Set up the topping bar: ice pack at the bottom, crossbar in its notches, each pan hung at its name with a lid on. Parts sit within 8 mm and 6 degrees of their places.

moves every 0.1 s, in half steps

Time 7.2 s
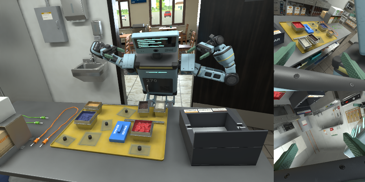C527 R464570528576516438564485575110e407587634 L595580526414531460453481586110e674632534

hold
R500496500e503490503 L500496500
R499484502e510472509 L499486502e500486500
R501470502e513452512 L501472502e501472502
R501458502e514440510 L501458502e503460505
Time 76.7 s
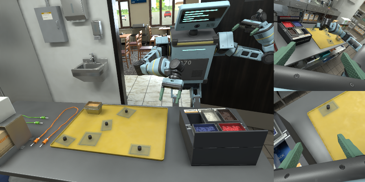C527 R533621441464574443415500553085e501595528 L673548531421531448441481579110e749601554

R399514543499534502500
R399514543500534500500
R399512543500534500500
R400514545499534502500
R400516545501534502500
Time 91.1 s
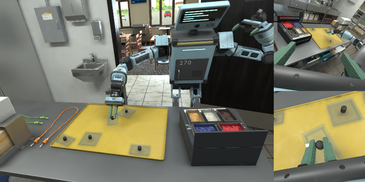C527 R454649449485570430402498519018e473598563 L673548532421531448441481579110e749601554

R599466478e501486488
R599468478500502500500
R601472478500504500500
R602472476
R601474478501502498500
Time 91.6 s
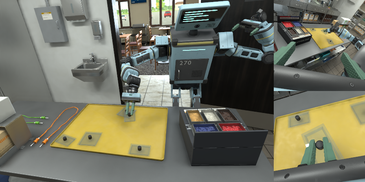C527 R479641444483570430402498522018e475597557 L673548532421531448441481579110e749601554

R601474478501504498500
R602474476
R600474476500502500500e535496449
R599474478500502500500e537494448
R601474478500504500500e544496446
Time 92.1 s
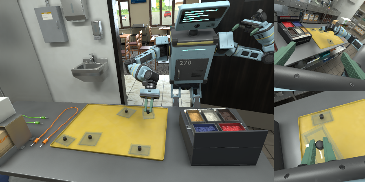C527 R507634437482570431403499525018e483597545 L673548532421531448441481579110e749601554

R603478479500504500500
R601472478
R599476478500502500500
R599474478500504500500
R601472478500504500500
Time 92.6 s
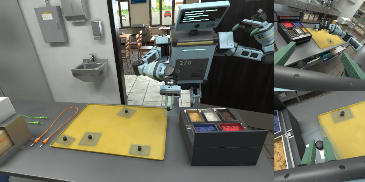C527 R537626430479570431404499528018e499596529 L673548531421531448441481579110e749601554

R601474478
R601476478500502500500e579480453
R601478478500504500500
R603478479
R603484479500502500500
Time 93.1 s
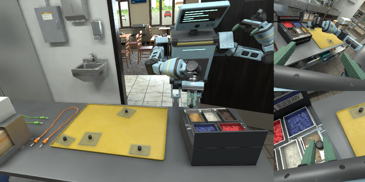C527 R565620424477570432405499531018e522592517 L673548531421531448441481579110e749601554

R602490476
R602500476498502499500
R586514482498502499500
R557530489
R529532493
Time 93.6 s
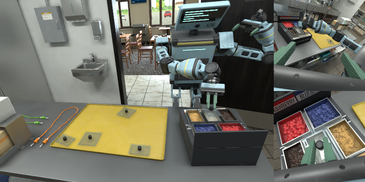C527 R587623419476569432405499532018e547590512 L673548532421531448441481579110e749601554

R509516498
hold
hold
hold
R500514500499500502500e500496500
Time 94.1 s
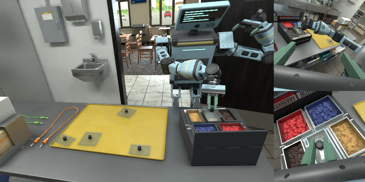C527 R588624419476569432405499532018e548591512 L673548532421531448441481579110e749601554

R498526499499500504500e500496500
R498526499e500502500
R500520500
R499510502
hold
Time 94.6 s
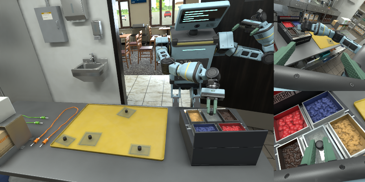C527 R587630419475568431405498532018e548592513 L673548532421531448441481579110e749601554

hold
hold
R500502500502500501514
hold
R500500500500500500500
hold
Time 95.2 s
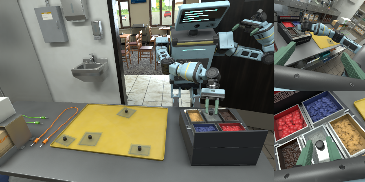C527 R587630419475568432405497532032e548592513 L673548531421531448441481579110e749601554

R500486500
R500462500
R485446508
R460442524
R433458540500500500503
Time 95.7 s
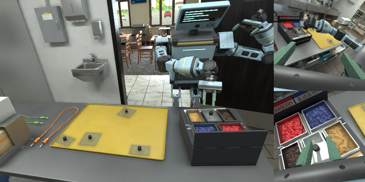C527 R582618422475568431405498532033e542587512 L673548531420531448441481579110e749601554

R418482550
R410504554502498499500
R410516554
R412522555502500499505
R412526555504500499500
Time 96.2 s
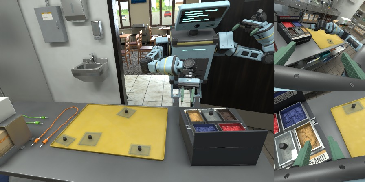C527 R558621437476570432405498531040e513590520 L673548532420531448441481579110e749601554

R413526553504498499503
R413528553
R415530553e418506563
R415530553502498501500
R415528553502498499500
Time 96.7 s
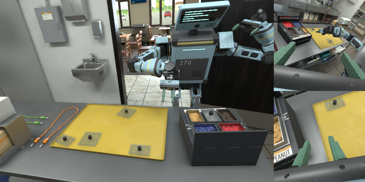C527 R534628452478571433404498529043e490593537 L673548532421531448441481579110e749601554

R413528553
R413528553504500499500
R415528553
R415526553502498501500
R415528553e455486587
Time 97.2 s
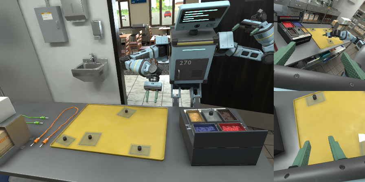C527 R511636467479573434404498528043e473593559 L673548531420531448441481579110e749601554

R415528553502498499500e462480587
R415528551
R415528553502498499500
R415528553
R415526553
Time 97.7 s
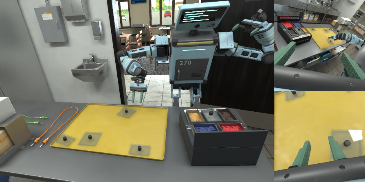C527 R488643482481574435404499527043e465588584 L673548532421531448441481579110e749601554

R415528553502500501500
R423524545
R440518536
R465512523
R483504510
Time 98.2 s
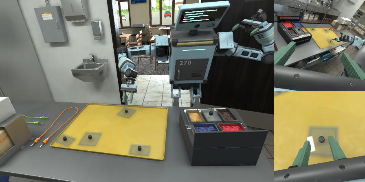C527 R472648492481574436404498526043e464583598 L673548532421531448441481579110e749601554

hold
hold
hold
R497516481501498498500
R492532462
R491548464500498500500
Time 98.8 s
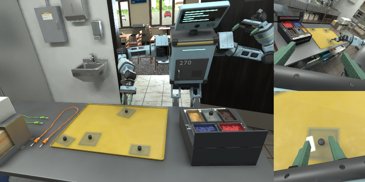C527 R471651490482575436403499526043e464585594 L673548532421531448441481579110e749601554

R494554478
R498546491
R500530500
R501516502
hold
